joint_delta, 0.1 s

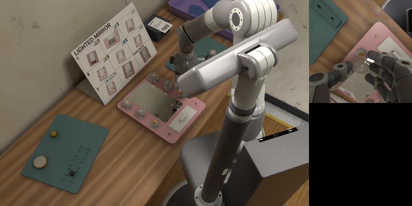R joints 15 20 20 124 -22 45 -161, 493 22 131, 0 0 -100, -95 31 0, 36, tips 0 -29 175, 30 23 177, 0 30 178, -30 23 177. Torso joints 734. Base. Camera -357 431 1270, 55 -18 -81, -31 -95 0

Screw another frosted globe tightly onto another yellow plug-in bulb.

R501501500499501501500485t500504499i500501500m500492498r500501500
